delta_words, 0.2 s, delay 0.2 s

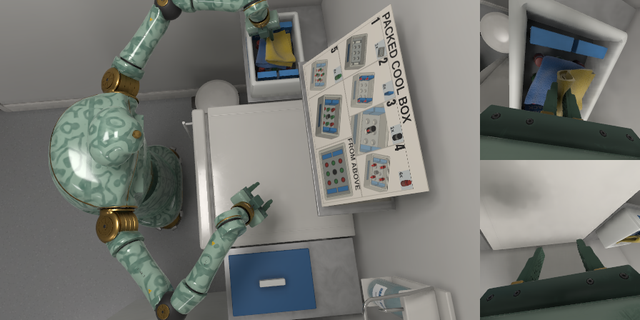R 72 1101 118, 48 73 49, -60 -14 79, 60. L 107 1126 699, 30 95 3, 95 -31 9, 10. Base. Camera 1277, 0 98 21, 100 0 0

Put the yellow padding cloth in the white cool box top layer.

R right 0 L left 8 down 4 near 1 tipright 2 close 4 B500500500
